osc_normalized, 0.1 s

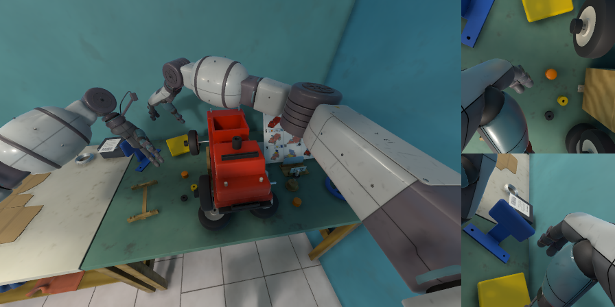R 912 185 1054, 27 -4 -96, 36 93 6, 119, tips 21 -14 152, 33 129 154, 8 122 155. L 701 209 999, -61 -62 -50, -51 -17 84, 119, tips 21 28 143, 30 -144 144, 5 -144 145. Base. Head -9 41. Camera 215 -12 1411, 74 -11 -66, -15 -99 0

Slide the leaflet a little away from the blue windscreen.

[0.000, 0.000, 0.000, 0.000, 0.000, 0.000, -1.00, 0.000, 0.000, 0.000, 0.000, 0.000, 0.000, 0.000, 0.000, 0.000, 0.000, 0.000, 0.000, 0.000, 0.000, 0.000, -1.00, 0.000, 0.000, 0.000, 0.000, 0.000, 0.000, 0.000, 0.000, 0.000, 0.000, 0.000, 0.000, 0.000, 0.000]
